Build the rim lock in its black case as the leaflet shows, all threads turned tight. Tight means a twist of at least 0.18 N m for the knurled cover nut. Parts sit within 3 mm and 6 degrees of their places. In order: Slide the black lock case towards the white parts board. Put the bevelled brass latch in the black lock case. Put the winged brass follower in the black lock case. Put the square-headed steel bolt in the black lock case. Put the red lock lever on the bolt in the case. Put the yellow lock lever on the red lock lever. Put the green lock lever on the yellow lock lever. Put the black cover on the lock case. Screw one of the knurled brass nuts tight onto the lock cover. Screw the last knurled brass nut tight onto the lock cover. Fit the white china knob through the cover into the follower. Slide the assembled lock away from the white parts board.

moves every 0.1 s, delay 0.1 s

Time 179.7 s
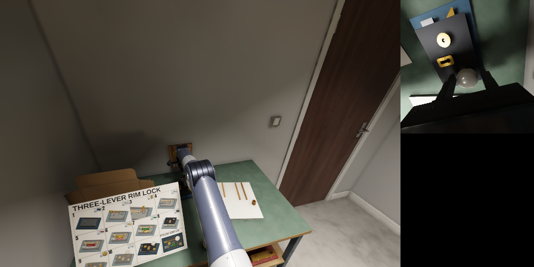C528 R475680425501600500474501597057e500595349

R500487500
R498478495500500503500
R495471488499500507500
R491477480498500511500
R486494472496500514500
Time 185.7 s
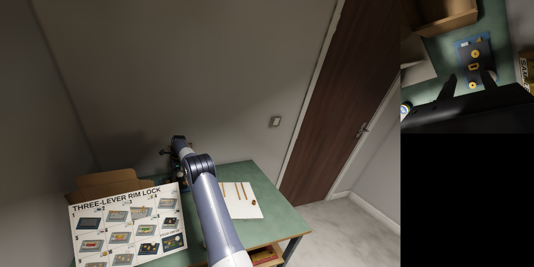C528 R459661418480598495474499597054e499584344

R503495494
hold
hold
hold
hold
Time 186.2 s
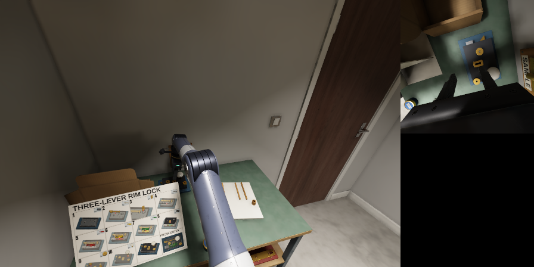C528 R460658415480598495474499597054e500579341

hold
hold
hold
hold
hold
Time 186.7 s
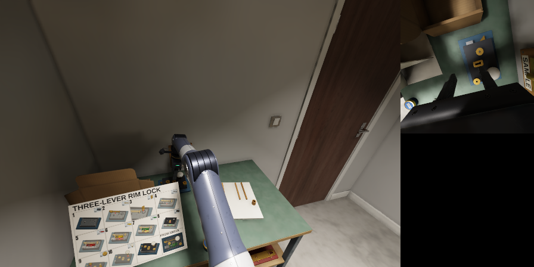C528 R460658415480598495474500597054e500579341

done
